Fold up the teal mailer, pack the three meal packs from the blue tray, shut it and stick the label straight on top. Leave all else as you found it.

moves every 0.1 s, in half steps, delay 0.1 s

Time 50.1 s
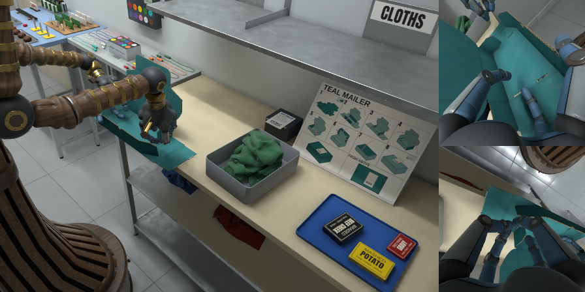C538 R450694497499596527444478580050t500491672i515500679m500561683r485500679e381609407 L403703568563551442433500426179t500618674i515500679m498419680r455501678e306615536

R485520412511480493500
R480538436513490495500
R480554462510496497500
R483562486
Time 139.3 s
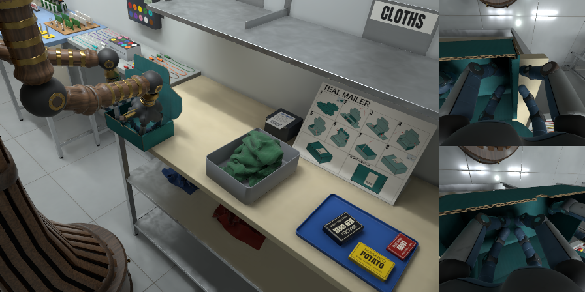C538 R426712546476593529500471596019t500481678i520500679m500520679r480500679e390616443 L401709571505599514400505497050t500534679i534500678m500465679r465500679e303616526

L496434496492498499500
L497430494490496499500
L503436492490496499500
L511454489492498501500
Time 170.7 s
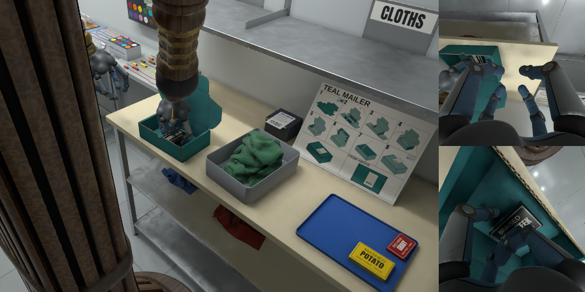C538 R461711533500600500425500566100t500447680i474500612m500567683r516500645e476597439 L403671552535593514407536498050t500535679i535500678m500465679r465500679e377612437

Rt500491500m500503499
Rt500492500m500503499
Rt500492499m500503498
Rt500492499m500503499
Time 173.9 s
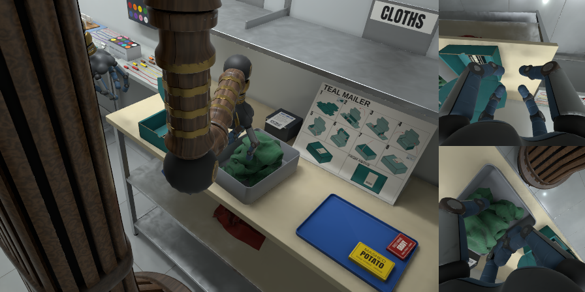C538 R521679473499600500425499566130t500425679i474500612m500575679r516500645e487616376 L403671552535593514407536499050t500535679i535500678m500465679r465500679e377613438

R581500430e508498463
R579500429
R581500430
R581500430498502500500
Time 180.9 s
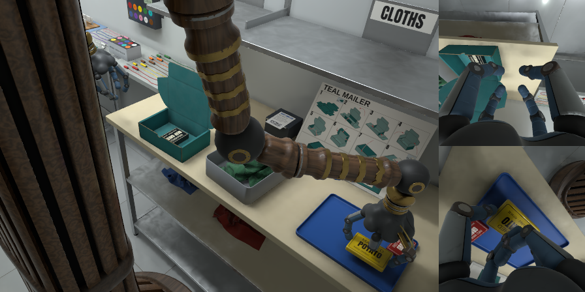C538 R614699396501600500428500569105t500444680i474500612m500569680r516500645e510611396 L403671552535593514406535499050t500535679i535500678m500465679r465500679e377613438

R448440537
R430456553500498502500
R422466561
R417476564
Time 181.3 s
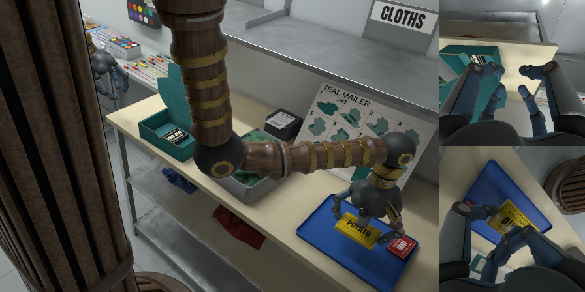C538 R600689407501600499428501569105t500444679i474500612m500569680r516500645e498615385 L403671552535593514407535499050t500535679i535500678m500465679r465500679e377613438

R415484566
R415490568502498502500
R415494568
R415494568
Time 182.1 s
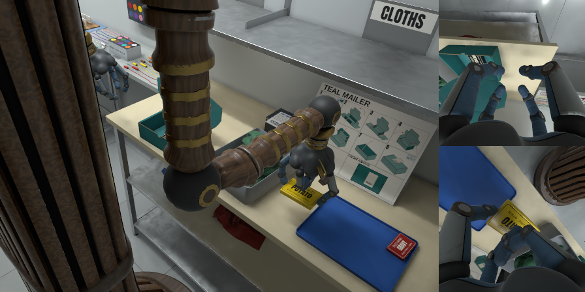C538 R564684437501600500427501568105t500444679i474500612m500569680r516500645e488615365 L403671552535593514407535499050t500535679i535500678m500465679r465500679e377613438

R419470566
R419474566
R419484566
R417492566
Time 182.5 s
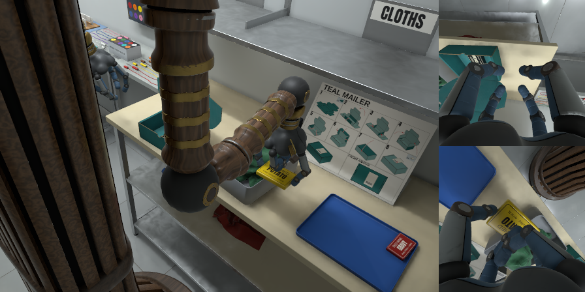C538 R547679452501600500427501568105t500444679i474500612m500569680r516500645e487615366 L403671552535593514407535499050t500535679i535500678m500465679r465500679e377613438

R417496566502498502500
R417498566
R419498566
R419498568
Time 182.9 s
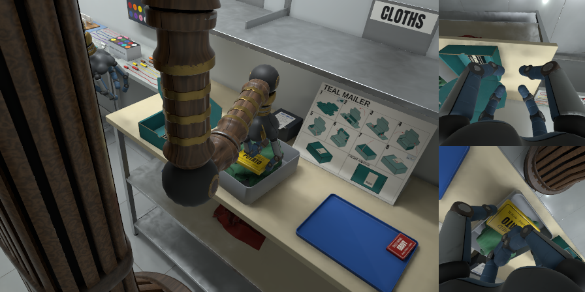C538 R528679467501600500426501567105t500444679i474500612m500569680r516500645e487615371 L403671552535593514407535498050t500535679i535500678m500465679r465500679e377613438

R417498568
R417498566
R419498564
R419498566500498502500 L500498496
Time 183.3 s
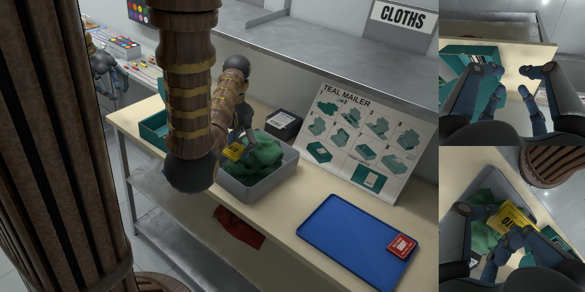C538 R508679484501600500426501567105t500444679i474500612m500569680r516500645e487616380 L403671552535593514407535498050t500535679i535500678m500465679r465500679e377613438

R419498566
R419504566502498500500
R419512564
R421516565
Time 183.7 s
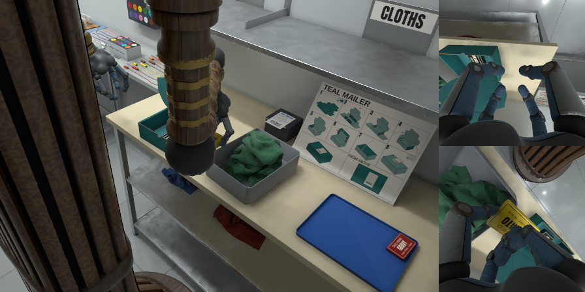C538 R490681499501600500425501566105t500444679i474500612m500569680r516500645e486615393 L403671552535593514407535498050t500535679i535500678m500465679r465500679e377613437

R421516565
R421512565502498502500e479486568
R421506565
R419504566
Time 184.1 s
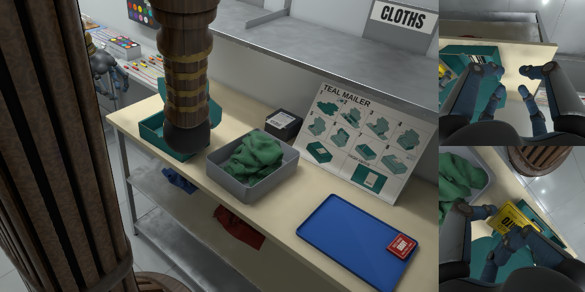C538 R475684512500600499425501566105t500444679i474500612m500569680r516500645e482611409 L403671552535593514407535498050t500535679i535500678m500465679r465500679e377613437

R425504569
R438508574
R457512574
R476512560
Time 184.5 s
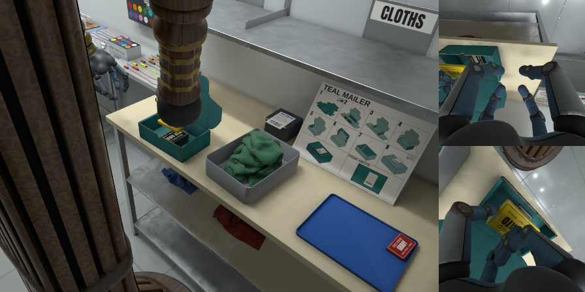C538 R461687529501600499425501566105t500444679i474500612m500569680r516500645e477604427 L402671552535593514407535498050t500535679i535500678m500465679r465500679e377613437

R490508539
R498502518
hold
hold
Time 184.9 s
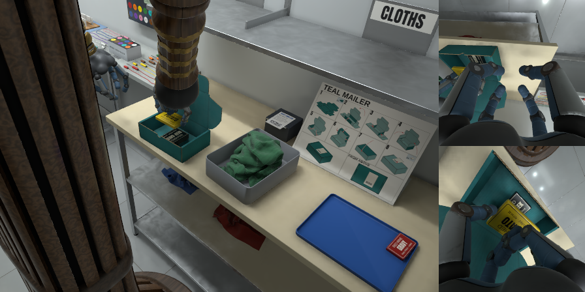C538 R460688535500600500425500566105t500444679i474500612m500569680r516500645e476601433 L403671552535593514407536498050t500535679i535500678m500465679r465500679e377612437

R500498496
hold
hold
hold
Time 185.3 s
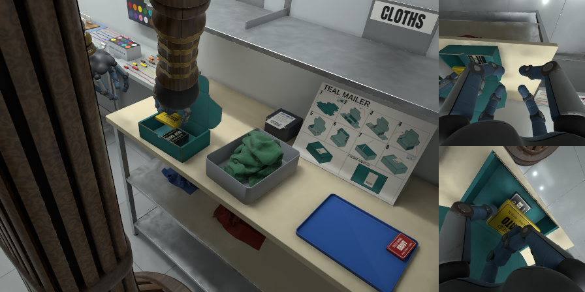C538 R460688535500600500425500566105t500444679i474500612m500569680r516500645e476601433 L403671552535593514407536498050t500535679i535500678m500465679r465500679e377612437

R502498498
L502496496
hold
L500498496
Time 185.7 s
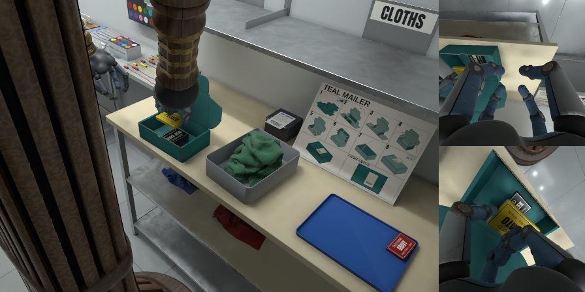C538 R460688535500600500425500566105t500444679i474500612m500569680r516500645e476601433 L403671552535593514407536498050t500535679i535500678m500465679r465500679e377612437

hold
R500506496
R502522496
R505540494
R507554493
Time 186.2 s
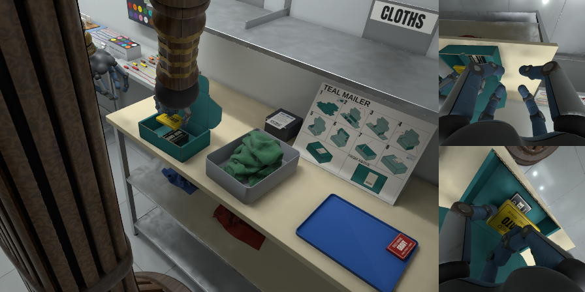C538 R460694535500600500425500566105t500444679i474500612m500569680r516500645e476601434 L403671552535593514407536498050t500535679i535500678m500465679r465500679e377612437

R505556492
R503548492
R503534494
R500522496
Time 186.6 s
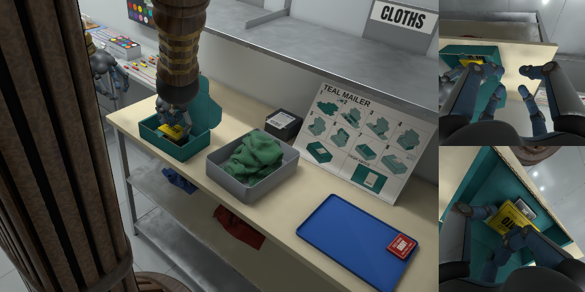C538 R461705534500600500425500566105t500444679i474500612m500569680r516500645e476599436 L403671552535593514407535498050t500535679i535500678m500465679r465500679e377612437

R500512498
hold
hold
hold
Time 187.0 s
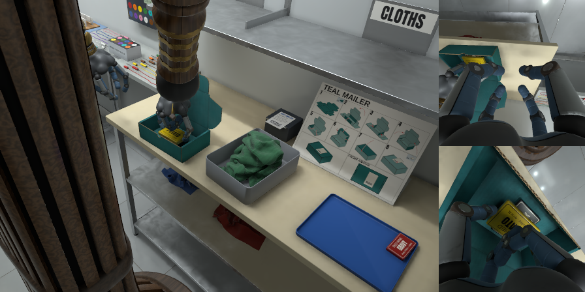C538 R461707534500600500425500566105t500444679i474500612m500569680r516500645e476599437 L403671552535593514407536498050t500535679i535500678m500465679r465500679e377612437

hold
hold
hold
L500498496
R500498496
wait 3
Rt500487501m500508500
hold
Rt500487501m500508500
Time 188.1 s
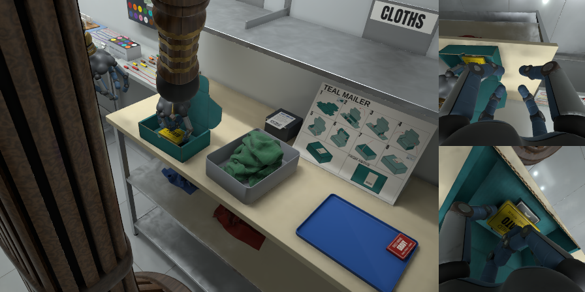C538 R461707534500600500425500566113t500439680i474500612m500572680r516500645e476599437 L403671552535593514407536498050t500535679i535500678m500465679r465500679e377612437

Rt500489500m500506500
Rt500491499m500502499
R500500496t500493498m500500499
Rt500497499
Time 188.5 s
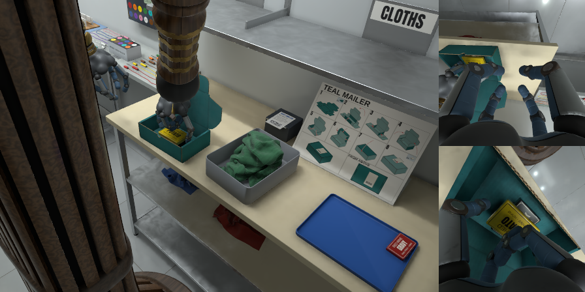C538 R461707534500600500425500566134t500424680i474500612m500578680r516500645e476599437 L403671552535593514407536498050t500535679i535500678m500465679r465500679e377612437

hold
hold
R498478498
R496456500
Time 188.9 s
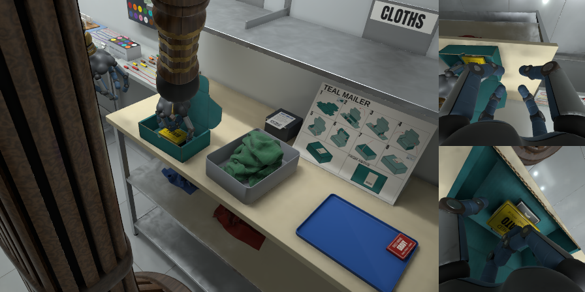C538 R461705534500600500425500566135t500422679i474500612m500577679r516500645e476599436 L403671552535593514407536498050t500535679i535500678m500465679r465500679e377612437

R496432502
R496418496
R501426474
R511444451
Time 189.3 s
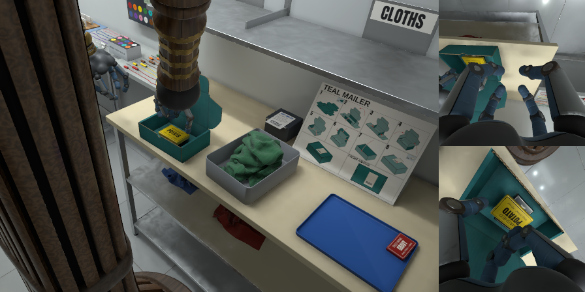C538 R460690532500600501425499566135t500422679i474500612m500577679r516500645e477603429 L403671552535593514407536498050t500535679i535500678m500465679r465500679e377612437

R533466429
R554482417
R571494416498502500500
R580498423
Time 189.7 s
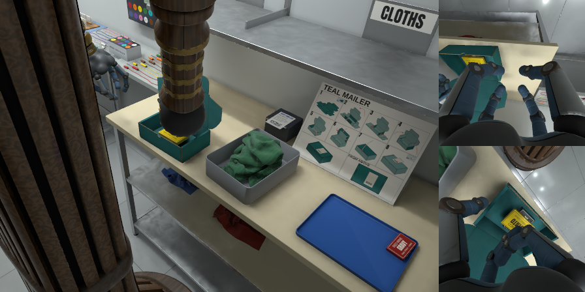C538 R471685516500600501425499566135t500422679i474500612m500577679r516500645e482611412 L403671551535593514407536499050t500535679i535500678m500465679r465500679e377612437

R582496426498502500500 L500498498
R581490428
R581480428498502500500
R579472429
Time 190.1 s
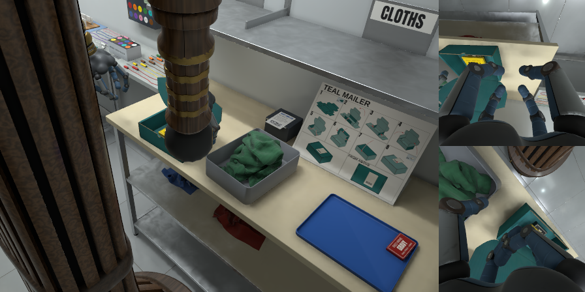C538 R491681499499600501426499567135t500422679i474500612m500577679r516500645e486614396 L403671552535593514407536499050t500535679i535500678m500465679r465500679e377613437

R581478432500502498500
R587488434500504498500
R591496435
R591500437498502500500
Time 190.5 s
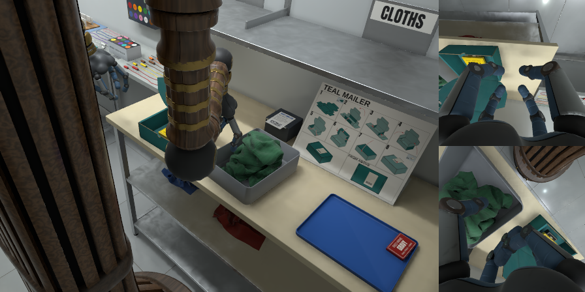C538 R507679487500600501427499568135t500422679i474500612m500577679r516500645e487616384 L403671551535593514407536499050t500535679i535500678m500465679r465500679e377613437

R590500439
R590498439498502498500
R589500436
R589500436500504498500e509500475
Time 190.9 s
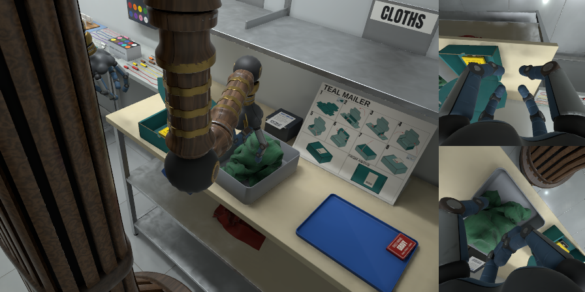C538 R527679474500600500428500569135t500422679i474500612m500577679r516500645e488616377 L403671552535593514407536499050t500535679i535500678m500465679r465500679e377613437

R589500436
R588500438500502500500
R590500439
R588500438
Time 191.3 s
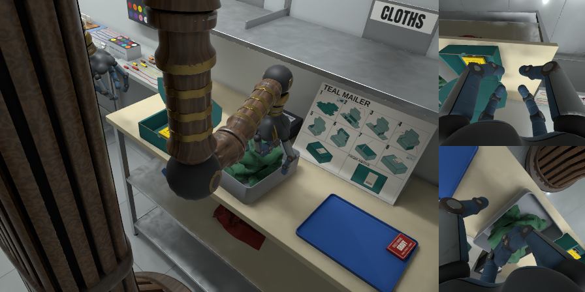C538 R546679460499600501429499570135t500422679i474500612m500577679r516500645e489616374 L403671551535593514407536499050t500535679i535500678m500465679r465500679e377613437

R586508440500502498500
R586518440500504498500
R584526440
R582530442498502498500
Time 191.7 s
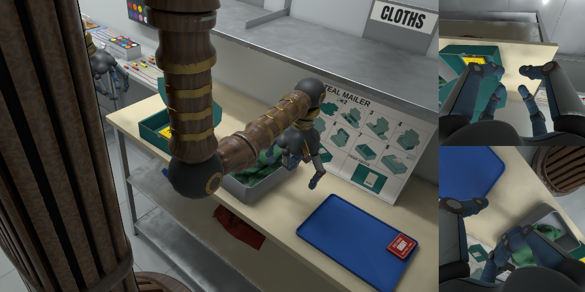C538 R566683447499600501430499572135t500422679i474500612m500577679r516500645e490616375 L403671551535593514407536499050t500535679i535500678m500465679r465500679e377613437

R584530442498502498500
R586524442
R586516440500502498500
R586508440500504498500
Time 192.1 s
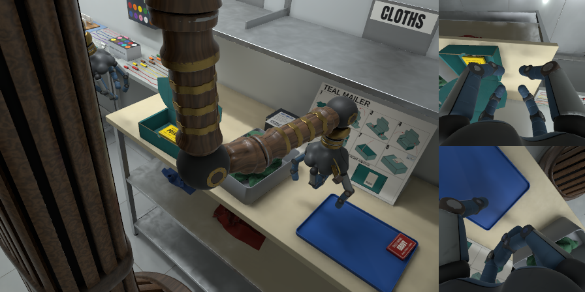C538 R587689433499600501431499573135t500422679i474500612m500577679r516500645e494615383 L403671551535593514407535499050t500535679i535500678m500465679r465500679e377613437

R588504438
R588506440498502498500
R592512447
R595518455498502496500e566478567
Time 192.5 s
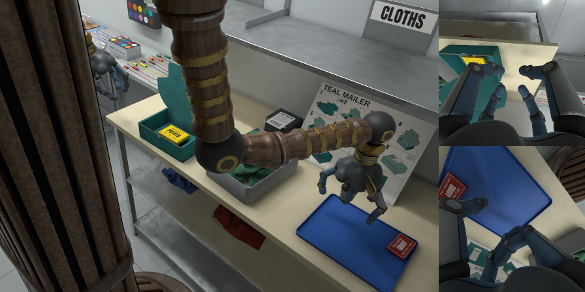C538 R604691422499600501432498573135t500422679i474500612m500577679r516500645e505613395 L403671551535593514407536499050t500535679i535500678m500465679r465500679e377613437

R595526469498504496500e578470568
R594534481
R596530485
R592522489498502496500
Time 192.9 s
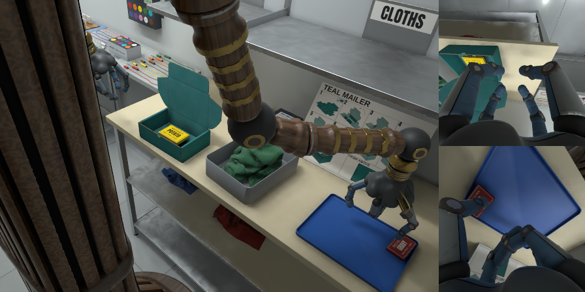C538 R625698416499600501433498575135t500422679i474500612m500577679r516500645e525605408 L403671551535593514407535499050t500535679i535500678m500465679r465500679e377613437

R573512493
R549506495
R522500498
hold
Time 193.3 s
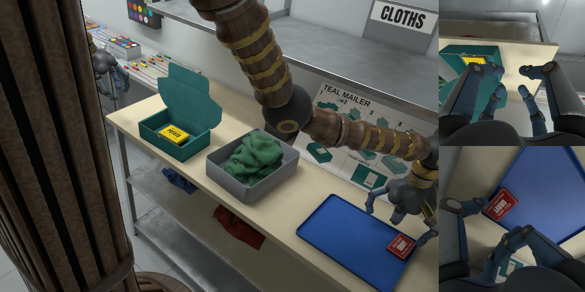C538 R637700415500600501434499575135t500422679i474500612m500577679r516500645e538598409 L403670551535593514406535499050t500535679i535500678m500465679r465500679e377613437

hold
hold
hold
hold
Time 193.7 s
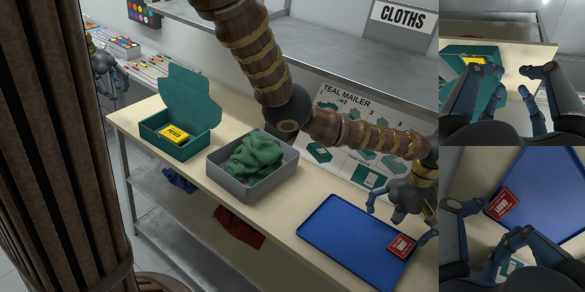C538 R637700415500600500434500575135t500422679i474500612m500577679r516500645e537598409 L403671551535593514407535499050t500535679i535500678m500465679r465500679e377613437

L498500500
R498498502
R496498502
hold
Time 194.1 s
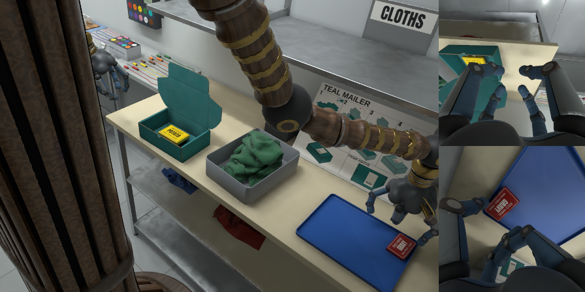C538 R637700416501600500434500575135t500422679i474500612m500577679r516500645e537598410 L403671551535593514407535499050t500535679i535500678m500465679r465500679e377613437

hold
L498500500
Rt500513500m500492500
Rt500512500
Rt500511500m500492500
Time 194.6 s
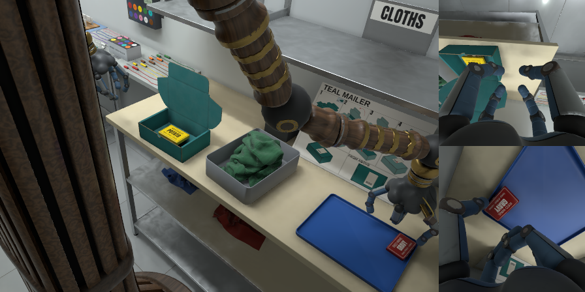C538 R637700416501600500434500575125t500429679i474500612m500574679r516500645e537598410 L403671552535593514407535499050t500535679i535500678m500465679r465500679e377613437

Rt500509500m500494500
Rt500509500m500494500
Rt500508500m500494500
Rt500508500m500495500
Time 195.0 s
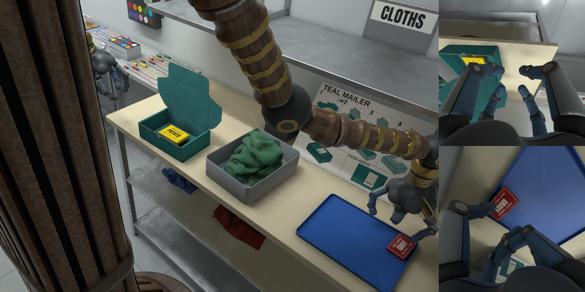C538 R637700416501600500434500575103t500443679i474500612m500565679r516500645e537598410 L403671552535593514407535499050t500535679i535500678m500465679r465500679e377613437

Rt500508500m500495500
Rt500508500m500495501
Rt500508500m500495501
Rm500495500
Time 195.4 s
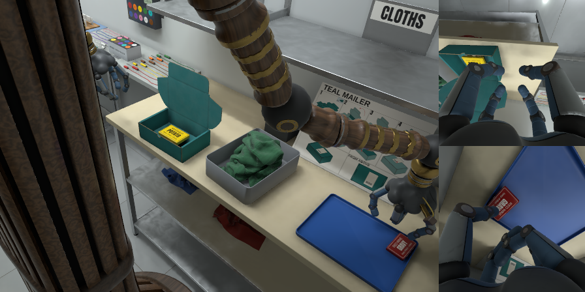C538 R637700416501600500434500575089t500451679i474500612m500560680r516500645e537598410 L403671552535593514406535499050t500535679i535500678m500465679r465500679e377613437

Rm500494500
Rm500494500
Rm500494500
Rm500494500
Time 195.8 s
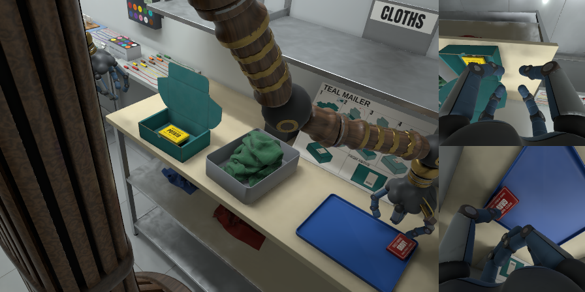C538 R637700416501600500434500575078t500456679i474500612m500553680r516500645e537598410 L403671552535593514407535499050t500535679i535500678m500465679r465500679e377613437

Rm500494499
Rm500494499
hold
hold
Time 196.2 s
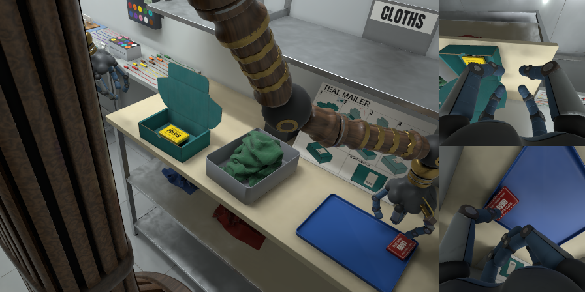C538 R637700416501600500434500575071t500456679i474500612m500546679r516500645e537598410 L403671552535593514406535499050t500535679i535500678m500465679r465500679e377613437

R498514498
R498532498500502502500
R496542500
R498540500
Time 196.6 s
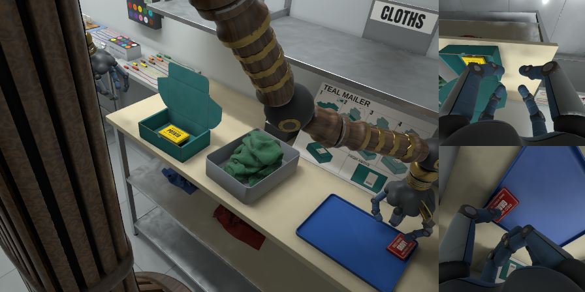C538 R637705415499600500435499576070t500456679i474500612m500545679r516500645e541596409 L403671552535593514407535499050t500535679i535500678m500465679r465500679e377613437

R498530500
R498518500
Rt500499500
R496506500500498500500t500499499
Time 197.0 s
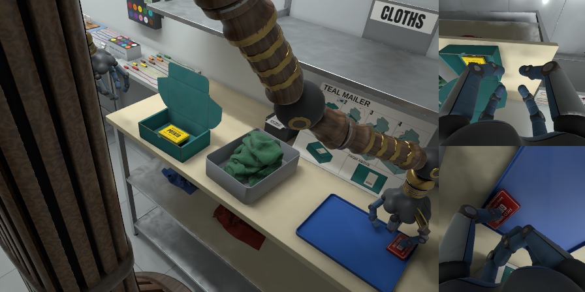C538 R637710416500600500435500576068t500457679i474500612m500545679r516500645e543595408 L403671551535593514407536499050t500535679i535500678m500465679r465500679e377613437

Rt500499499
hold
R496502500t500500499
R490500503t500500501
